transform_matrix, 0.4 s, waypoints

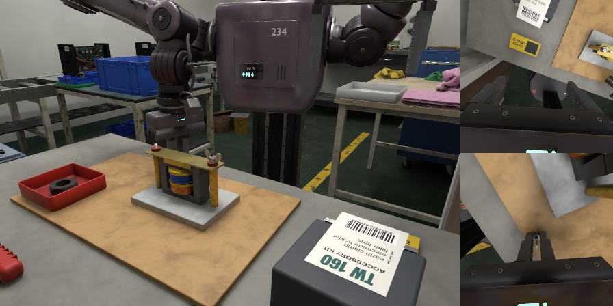R 380 -124 24, 0 0 -100, 84 -55 -1, 12. L 451 210 251, 0 0 -100, 0 -100 0, 110. Base. Camera 916 186 288, -88 -32 -36, -34 94 -1
right matrix: 0.546 0.838 -0.004 0.380 0.838 -0.546 0.003 -0.124 0.000 -0.005 -1.000 0.024; gripper: 0.012
left matrix: 1.000 -0.001 -0.003 0.451 -0.001 -1.000 0.000 0.210 -0.003 0.000 -1.000 0.251; gripper: 0.110
base: 0.000 0.000 0.000

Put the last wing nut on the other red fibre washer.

right matrix: 0.135 0.991 -0.006 0.433 0.991 -0.135 0.000 -0.116 -0.001 -0.006 -1.000 0.111; gripper: 0.000
left matrix: 1.000 -0.001 -0.002 0.451 -0.001 -1.000 0.000 0.210 -0.002 0.000 -1.000 0.251
